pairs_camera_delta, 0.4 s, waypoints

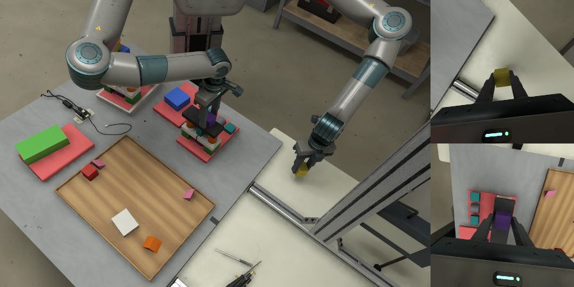R -25 -86 1077, -11 56 82, -61 61 -50, 53. L 321 95 1132, -10 56 82, 98 -8 18, 38. Base. Camera 1015, 11 -56 -82

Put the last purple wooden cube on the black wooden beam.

R: position x=+2 y=-10 z=-15 | L: position x=+0 y=+0 z=+0 rotation rx=+0.0 ry=+0.1 rz=-0.1 grip=-38 | base forward=+0 left=+0 turn_left=+0.0
